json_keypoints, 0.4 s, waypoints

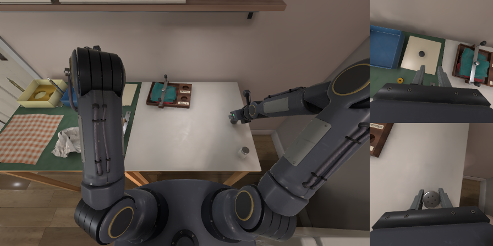R 509 -267 66, 48 13 -87, 26 -96 0, 37. L 644 358 190, 49 4 -87, 9 -100 1, 32. Base. Head 0 57. Camera 43 -1 717, 54 0 -84, 0 -100 0
{"right": {"points": [450.7, -282.2, 169.7, 501.2, -239.1, 65.7, 516.3, -294.5, 65.9]}, "left": {"points": [584.3, 353.3, 294.2, 646.0, 332.1, 190.1, 641.3, 384.0, 189.8]}, "base": [0.0, 0.0, 0.000], "head": [-0.001, 0.994]}

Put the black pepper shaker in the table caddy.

{"right": {"points": [510.5, -223.1, 186.2, 566.0, -198.0, 82.3, 571.2, -217.3, 82.3]}, "left": {"points": [584.4, 353.7, 294.0, 646.1, 332.3, 190.0, 641.5, 384.2, 189.6]}, "base": [0.1, 0.0, 0.000], "head": [0.001, 0.993]}
